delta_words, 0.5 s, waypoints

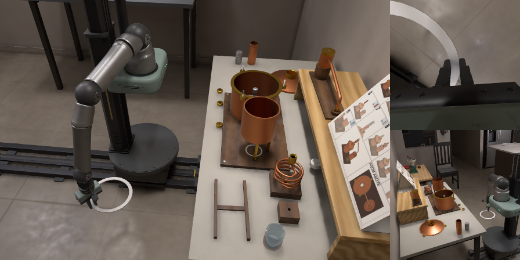R -476 1295 911, 0 100 0, -72 0 -70, 16. Base. Camera 1596, 1 67 75, 100 -1 0

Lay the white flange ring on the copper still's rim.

R right 7 up 119 away 1 tipaway 0 close 16
